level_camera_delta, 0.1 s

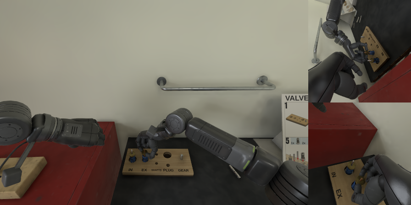R -49 451 395, -22 95 -21, -69 0 72, 10, tips 17 28 106, 18 62 108, 6 44 67, -10 42 60, -22 41 54. L -200 336 339, -4 82 57, -100 0 -6, 9, tips 15 -30 124, 15 -64 126, 7 -44 74, -10 -40 66, -21 -39 60. Base. Head 9 20. Camera 503, -1 48 88, 100 2 0

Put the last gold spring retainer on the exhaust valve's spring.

R500505500500500500497t499501500i500497498m500500500l500500500 L500500500500500500499t500500500i500500499m500500500r500500500l500500500
